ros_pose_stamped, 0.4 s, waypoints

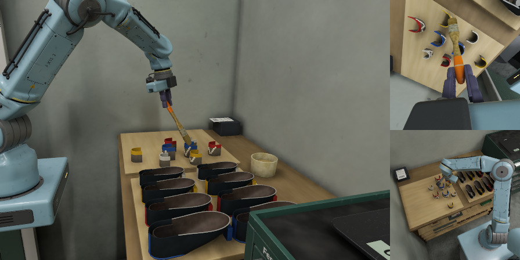R 552 134 235, 18 -5 -98, -76 -64 -10, 16. Camera 357 -820 416, 29 92 -28, 96 -29 3
pose: {position: {x: 0.5518, y: 0.1338, z: 0.2353}, orientation: {x: -0.901, y: 0.423, z: -0.093, w: 0.014}}
gripper: {position: 0.0159}

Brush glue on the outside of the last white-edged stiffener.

pose: {position: {x: 0.4806, y: 0.1838, z: 0.2259}, orientation: {x: -0.826, y: 0.557, z: -0.081, w: 0.029}}
gripper: {position: 0.0000}
